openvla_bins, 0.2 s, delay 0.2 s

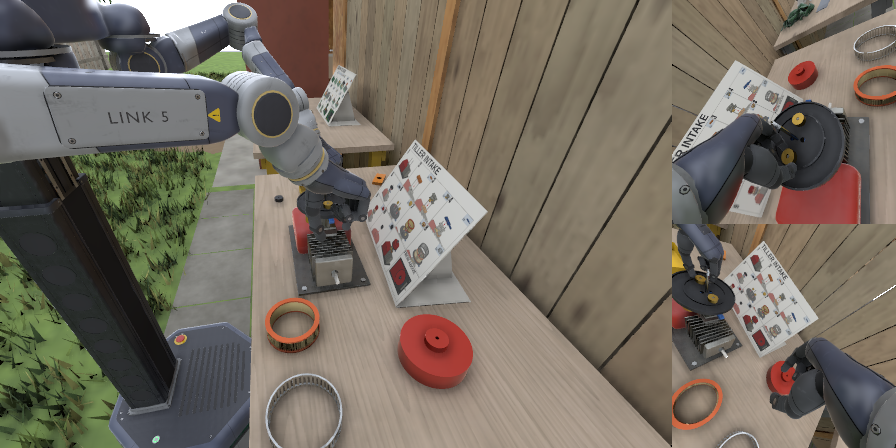R -3 7 494, -2 83 56, 80 -33 50, 22, tips 15 21 124, 15 72 126, 6 44 74, -10 40 66, -21 39 59. L -35 -97 832, -1 83 56, -80 -35 49, 10, tips 16 -29 125, 15 -66 125, 6 -43 74, -10 -40 66, -22 -39 60. Base. Camera 606, 1 -83 -56

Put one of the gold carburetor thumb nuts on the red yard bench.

128 128 128 128 128 128 57 128 128 128 128 128 128 128 128 128 128 128 128 128 128 128 128 128 128 129 91 103 0 128 127 127 128 130 127 128 128 126 128 128 126 128 127 126 128 128 128
